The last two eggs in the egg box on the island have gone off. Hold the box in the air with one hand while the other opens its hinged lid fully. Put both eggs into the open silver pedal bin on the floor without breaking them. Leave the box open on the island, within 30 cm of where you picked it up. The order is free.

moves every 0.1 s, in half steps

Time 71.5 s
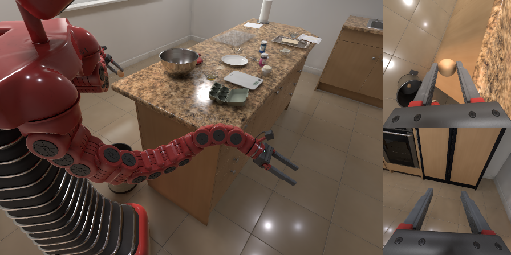C540 R597649370584535459457500410059e496649394 L384676606555579526583446489039e364615543

Re501504506 L449622442478476489500e471572479
L455614442481476492500e478566476
L460616438481476492500e481564476
Re499498504 L464620431481478492500
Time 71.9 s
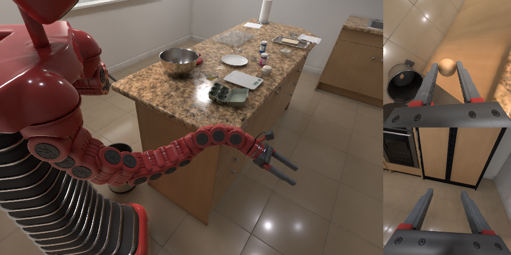C540 R597650370584535459457500410059e496651394 L375700595557579524579440510039e359627539

R498498496 L471620429481478495500
L475618427481478497500
L480620424480476499500
L487618422482478500500
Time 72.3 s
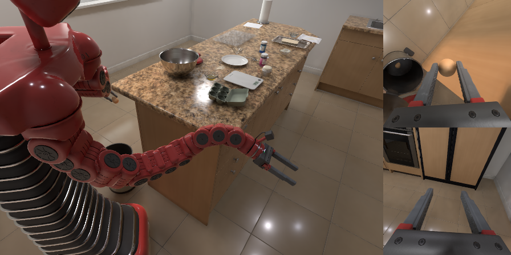C540 R597650370584535459457500410059e496650394 L371718585556580523576440524039e357637534

L490616421482478503500
R498498499 L497616417481478505500
R498498499 L499616416480478509500
L505616413478478511500
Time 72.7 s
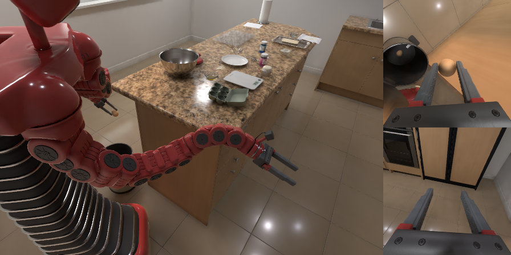C540 R597650370584535459457500410059e496650394 L371740570551584520573446542039e358646530

L506616414478478513500
L512614414479480516500
L515610413479482519500
L518608413478482520500e549552488
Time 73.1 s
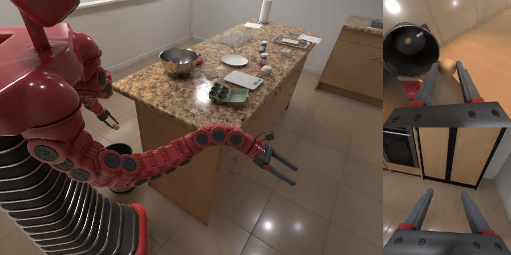C540 R597650370584535459457500410059e496650394 L373760556541590515571458556039e362654528

L517600418480484525500
L517592420480486525500
L519578427484488523500
L517566439485490521500e555540496
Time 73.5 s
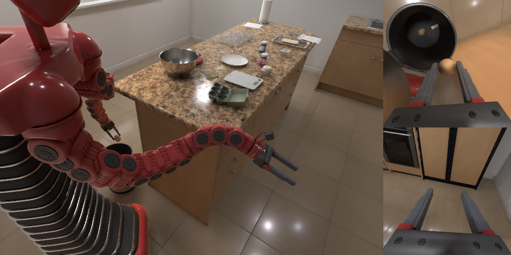C540 R597650370584535459457500410059e496650394 L376775544528596507571474566039e370662526

L514554449489492519500e555534494
L512542455490494515500e548532493
L504528470
L503512484
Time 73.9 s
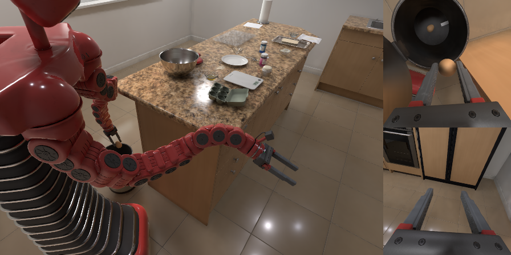C540 R597650370584535459457500410059e496650394 L378782537520598503570483569039e377668525

L501502496499500502500
hold
hold
hold
L500498497
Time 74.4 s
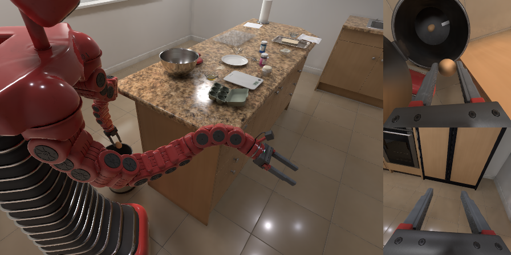C540 R597650370584535459457500410059e496650394 L378783537520598503570484569039e378668525

R498504496 L500502497
R498510496e501512498 L498510499e503512500
R498520496e501522498 L498518499e499522502
R498528499e502530501 L500528500e502528501
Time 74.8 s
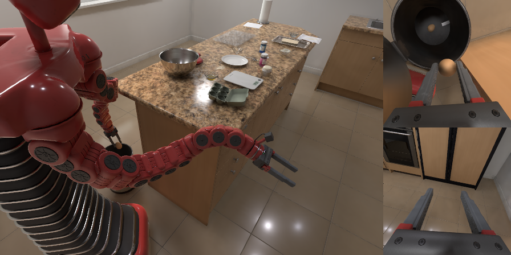C540 R597652370584535459456500410059e496652394 L378784537520598503570484569039e378670525

R498534499e502536501 L500534500e502536501
R498544499e500546500 L498544499e503546500
R498552499e501554498 L498550499e502552501
R498558499e500560500 L501558498e503560500
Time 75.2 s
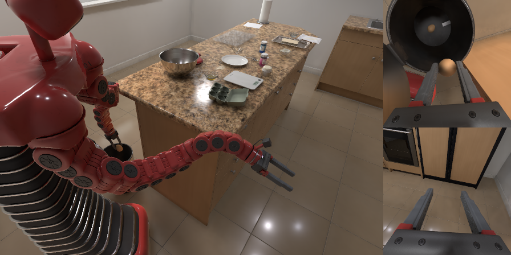C540 R597659370584535459457500410059e496659394 L378792537520598503570484569039e378678525

R498564499e500564500 L501564498e504568498
R498568499e498566499 L500568500e504572495
R500562497e498562499 L498562499e503566497
R498556496e501558498 L498556499e500558500
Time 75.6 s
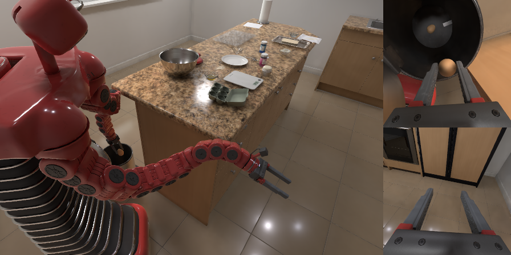C540 R597669370584535459457500410059e495670394 L378802537520598502570484569039e379689524

R498554499e501558498 L498556499502500501500e500556500
R498552499e500554500 L500552500e500554503
R498548499e501552498 L500548500e502550501
R498548496e501552498 L500548500e502550501
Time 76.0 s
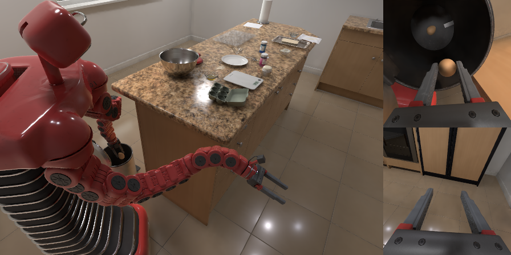C540 R597680370584535459457500410059e495679394 L378812537519598503570484569039e379698524

R498550496e501552498 L498550499e500552500
R500550497e501552498 L498550499e500552500
R498552499e500554500 L498552499e500554500
R498550499e502554501 L500550500e500552503
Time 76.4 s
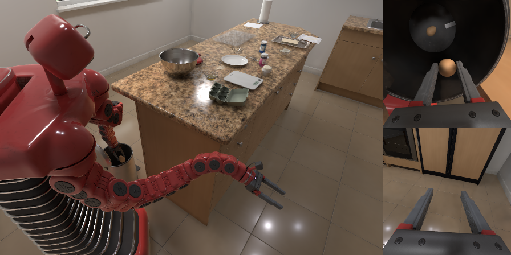C540 R597688370584535459457500410059e495688394 L378821537519598503570484569039e379707524

R498554499e500556500 L500554500e500556500
R498548499e500552500 L500548500e500552500
R498542499e500544500 L498542499e500544500
R498544499e500546500 L500544500e503548500
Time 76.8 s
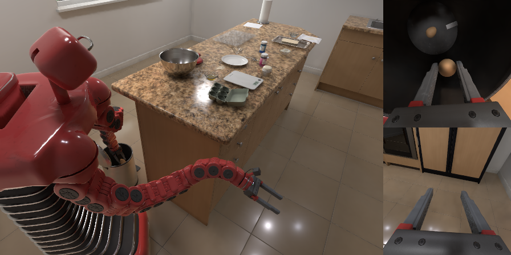C540 R597697370584535459457500410059e495696394 L378830537519598503570484569039e379715524

R498548499e500548500 L500546500e503550500
R500548497e501550498 L501546498e502548501
R500546497e501550498 L498546499e499548502
R498550496e501552498 L498550499e500552500
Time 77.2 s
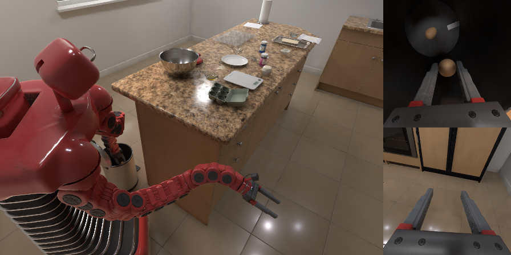C540 R597705370584535459457500410059e495704394 L378838537519598503570484569039e379724524

R497550497e500554500 L498550499e500554500
R498550499e500552500 L500550500e500552500
R500544500e502548501 L500544500e500548503
R498548499e501550498 L500548500e500550500
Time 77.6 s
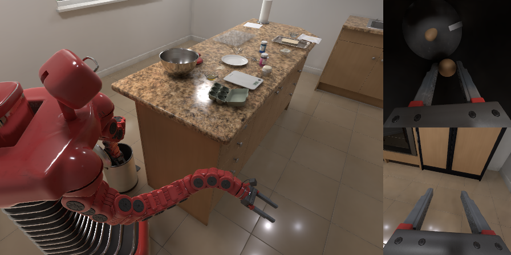C540 R597714370584535459457500410059e495713394 L378846537519598503570484569039e379732524

R498550499e500552500 L500550500e500554500
R498548499e500550500 L501548498e500550500
R498540499e503544500 L500540500e502544501
R500546497e501548498 L500544500e502548501
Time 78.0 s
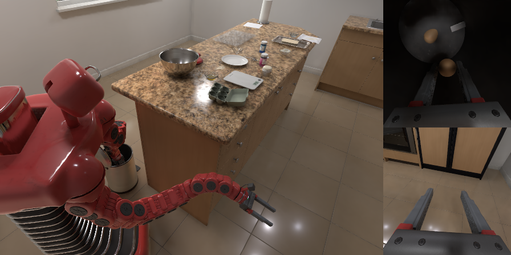C540 R597722370584535459457500410059e495721394 L378854537519598503570484569039e379740524

R500550497e501552498 L500548500e503550500
R500550497e501554498 L498550499e500554500
R498548499e500552500 L498548499e499550502
R498550499e500554500 L498550499e499554502
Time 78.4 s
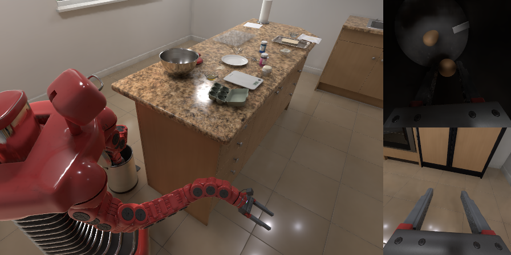C540 R597730370584535459457500410059e495730394 L378863537519598503570484569039e379749524

R498556499e500558500 L500556500e500558500
R498554499e500556500 L500554500e500556500
R498552499e500554500 L500552500e500554500
R498548499e500552500 L500548500e500550500
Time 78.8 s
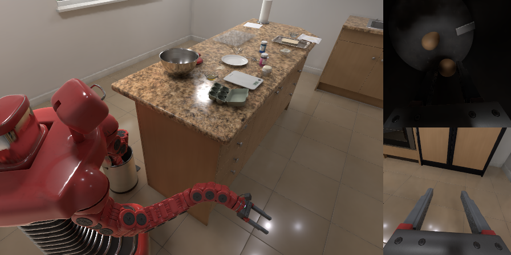C540 R597739370584535459457500410059e495739394 L378872537519598503570484569039e379758524

R498546499e500550500 L501546498e503550500
R498542499e503546500 L500542500e499544502
R498536499e503540500 L500536500e499536504
R500528497e503534500 L500526500e498528506
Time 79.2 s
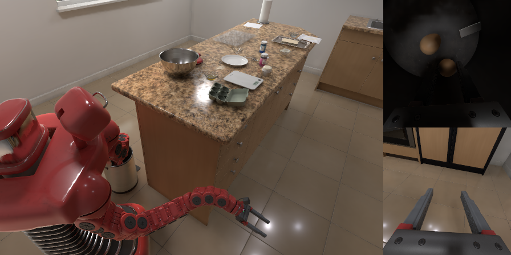C540 R597747370584535459457500410059e495747394 L378880537519598503570484569039e379766525

R500520497 L500518500e500520503
Le497512503
L500504500
hold
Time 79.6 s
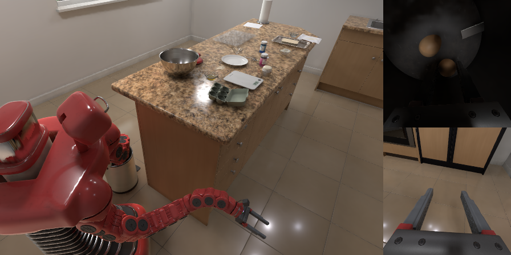C540 R597750370584535459457500410059e496750394 L378882537519598503570484569039e378768525

R498500499
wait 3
R498500499
L500500500
R498502499 L500502500
R498504499e500506500 L500504500e503510500
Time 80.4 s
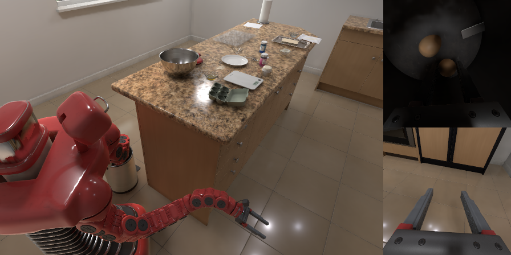C540 R597750370584535459457500410059e496750394 L378883537519598503570484569039e379768525

R498506499e500510500 L500506500e499508502
R498508499 L500508500e499510502
R500508500 L500508500
R500510500e501512498 L498508499e501512498
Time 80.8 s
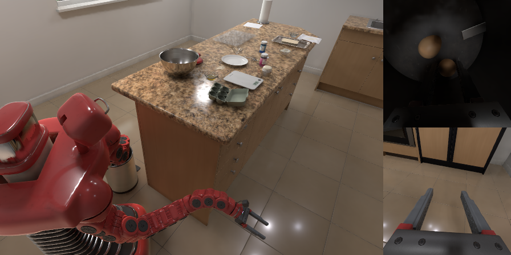C540 R597752370584535459457500410059e496752394 L378884537519598503570484569039e378770525

R500510497e501512498 L498510499e501514498
R500510497e501514498 L501510498e503514500
R498510499e501512498 L503510500e500510500
R498510499e500512500 L500510500
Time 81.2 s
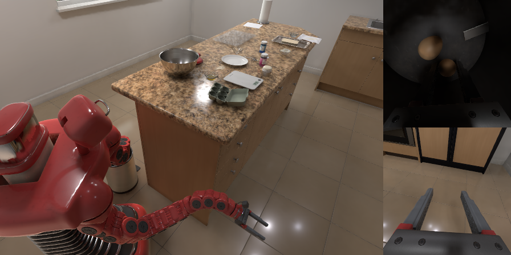C540 R597754370584535459457500410059e496754394 L378886537519598503570484569039e379772525

R498510499e500512500 L500510500
R498496499e500500500 L500498500e500500500
Le504500498
hold
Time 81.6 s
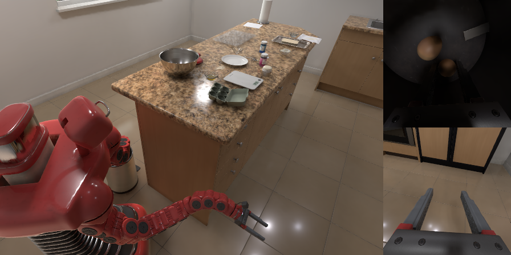C540 R597754370584535459457500410059e496754394 L378887537519598503570484569039e379772525

hold
hold
L500496500500500500515
hold
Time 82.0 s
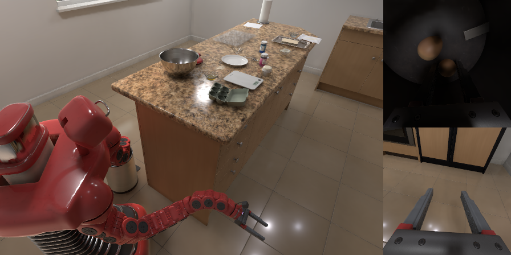C540 R597754370584535459457500410059e496754394 L378887537519598503570484569043e379772525

hold
hold
hold
hold
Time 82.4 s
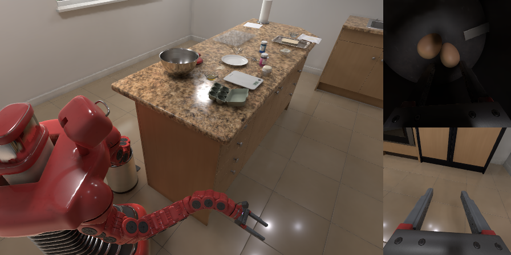C540 R597754370584535459457500410059e496754394 L378886537519598503570484569054e379772525

hold
hold
L502500501
hold
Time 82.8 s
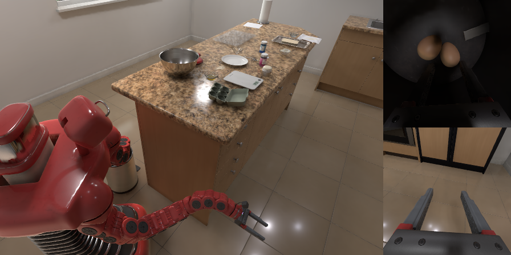C540 R597754370584535459457500410059e496754394 L378887537519598503570484569054e379772525

L502500501
hold
hold
hold
L500496500
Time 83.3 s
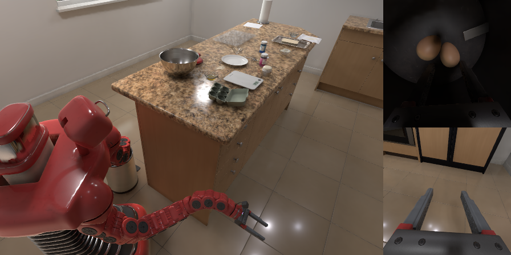C540 R597754370584535459457500410059e496754394 L378887537519598503570484569054e379773525

R498492499e500494500 L500492500e500494500
R498486499e500486500 L500486500e500488500
R498476499e500478500 L500478500e500480500
R500470497e501470498 L500470500e500472500
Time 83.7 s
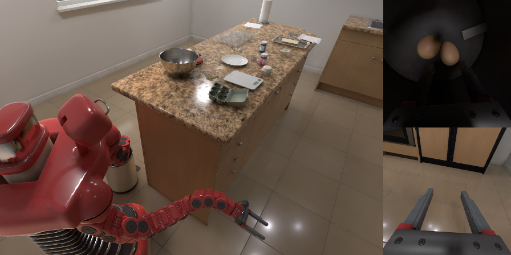C540 R597752370584535459457500410059e496752394 L378885537519598503570484569054e379771525

R501460498e501462498 L500460500e500462500
R500452500e501454498 L500452500e501454498
R498444499e502448501 L498444499e500448500
R498438499e502442501 L498438499e499440502
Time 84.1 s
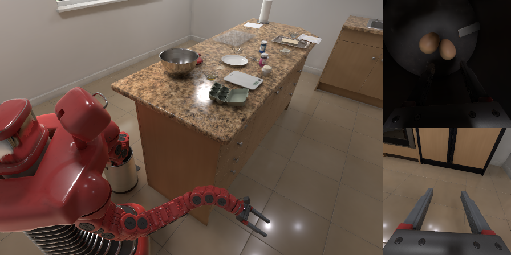C540 R597745370584535459457500410059e496745394 L378878537519598503570484569054e379764525

R498432499e503436500 L500430500e497432503
R498430499e503434500 L500430500e499432502
R498434499e503436500 L500434500e499436502
R498436499e501440498 L498436499e500440500
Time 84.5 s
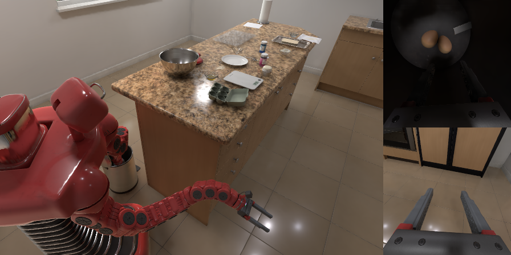C540 R597733370584535459457500410059e496734394 L378865537519598503570484569054e378752526

R498444499e501446498 L498442499e500446500
R500452497e501454498 L500450500e500454500
R500452497e501454498 L500452500e501454498
R498446499e501448498 L500448500e501450498
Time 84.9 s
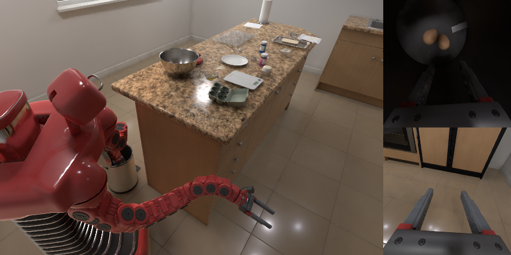C540 R597724370584535459457500410059e496726394 L378857537519598503570484569054e378743526

R498444499e500448500 L500446500e501448498
R498442499e500444500 L500442500e500446500
R498440499e501444498 L500440500e500442500
R498444499e500448500 L500444500e500448500
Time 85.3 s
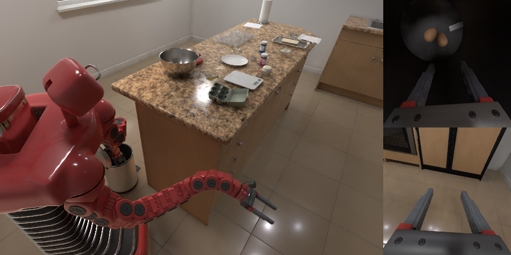C540 R597715370584535459457500410059e496716394 L378848537519598503570484569054e378734526

R498444499e501446498 L500444500e500446500
R498446499e501448498 L500446500e500448500
R498448499e500450500 L498448499e500450500
R500450497e501452498 L498448499e501452498
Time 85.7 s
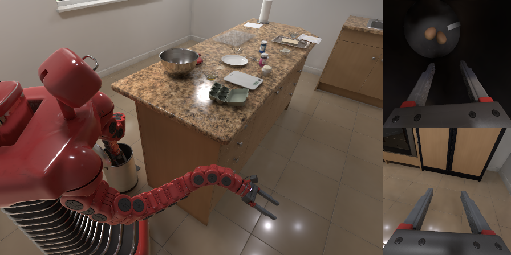C540 R597706370584535459457500410059e496708394 L378839537519598503570484569054e378726526

R500448497e501450498 L500448500e501450498
R498444499e501446498 L500444500e501446498
R498442499e500446500 L500444500e501446498
R498440499e500444500 L498440499e500444500
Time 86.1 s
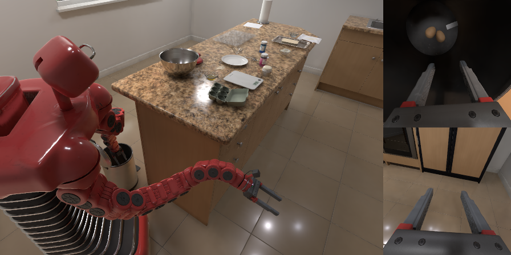C540 R597698370584535459457500410059e496699394 L378830537519598503570484569054e378717526

R498438499e500442500 L498438499e500442500
R498438499e500440500 L498438499e500440500
R497438497e500440500 L501438498e502442501
R498440496e501440498 L501440498e503442500
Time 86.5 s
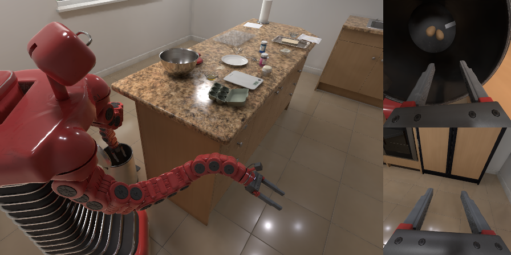C540 R597688370584535459457500410059e496689394 L378820537519598503570484569054e378707526

R498440496e501442498 L500440500e503444500
R500438497e501440498 L498438499e500442500
R498440499e500442500 L498440499e500442500
R498440499e500442500 L500440500e500442500
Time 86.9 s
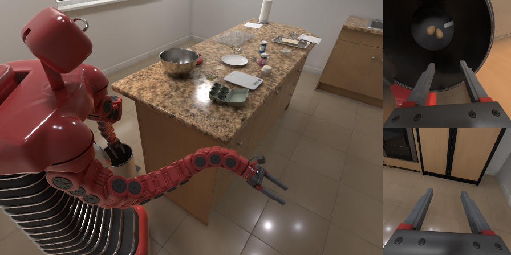C540 R597679370584535459457500410059e496679394 L378812537519598503570484569054e378697526

R498440499e500442500 L500440500e500444500
R498438499e501440498 L500438500e500442500
R498438499e500440500 L498438499e500442500
R497438497e501442498 L498438499e500442500
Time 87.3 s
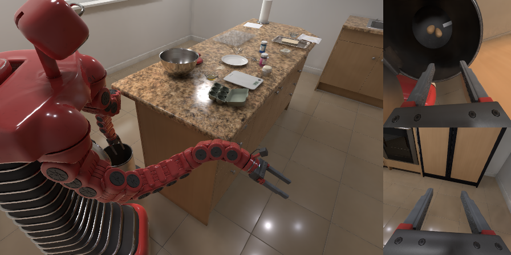C540 R597668370584535459457500410059e496670394 L378801537519598503570484569054e378688526

R498444496e501448498 L498444499e500448500
R500446497e501448498 L501446498e503448500
R500448497e501448498 L501448498e504452498
R498452499e498450499 L498452499e504456495
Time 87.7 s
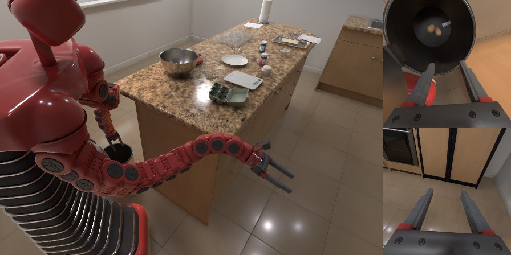C540 R597659370584535459457500410059e496661394 L378792537519598503570484569054e379679526

R498458499e498458499 L498460499e503462497
R498466499e500468500 L498468499e501470498
R498474499e500476500 L501474498e502478501
hold
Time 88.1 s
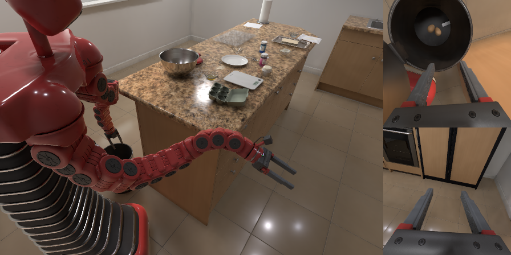C540 R597655370584535459457500410059e496655394 L378787537519598503570484569054e379674525

hold
hold
hold
hold
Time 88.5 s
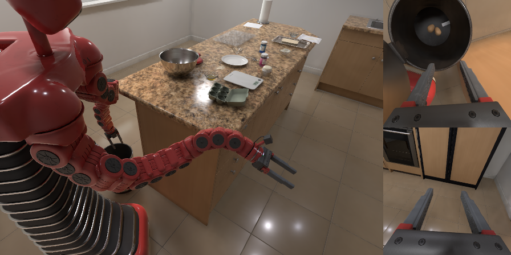C540 R597654370584535459457500410059e495654394 L378787537519598503570484569054e379673525

L498496499
hold
hold
hold
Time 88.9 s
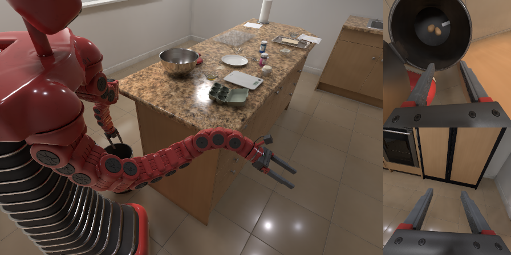C540 R597654370584535459457500410059e495654394 L378787537519598503570484569054e379673525

done
